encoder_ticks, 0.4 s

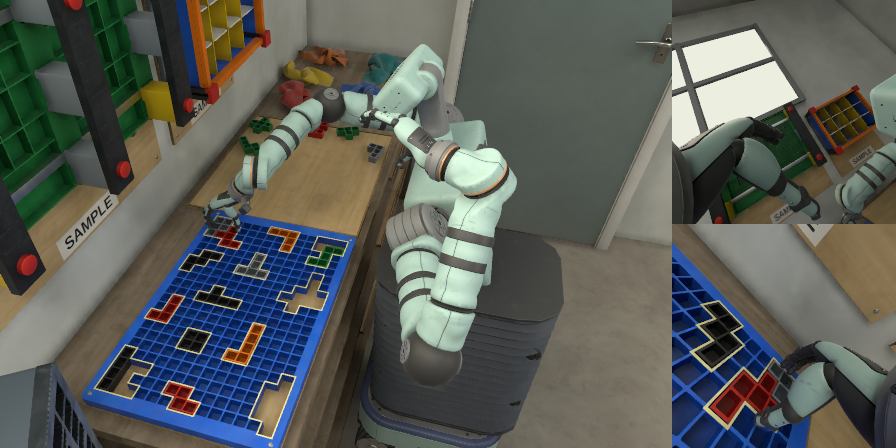R joints 121 17 -93 69 94 -82 110, 612 125 61, 0 1 -100, 100 0 0, 62, tips 13 2 105, 18 77 105, 3 76 105. L joints 157 133 -36 130 156 -93 80, 196 267 474, 65 -49 -58, -63 7 -77, 81, tips 13 10 103, 18 -89 104, 3 -90 105. Torso joints 121. Base. Camera 76 1049 954, 19 -74 -65, -96 -26 2
3426,2237,995,2835,3121,1114,3295,62,13,2,105,18,77,105,3,76,105,3831,3559,1634,3527,3822,992,2956,81,13,10,103,18,-89,104,3,-90,105,121,0,0,2048

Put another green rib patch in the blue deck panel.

3389,2428,1024,2986,3078,1175,3161,62,13,1,105,18,77,105,3,76,105,3831,3559,1633,3527,3822,992,2956,81,13,10,103,18,-89,104,3,-90,105,121,0,0,2048
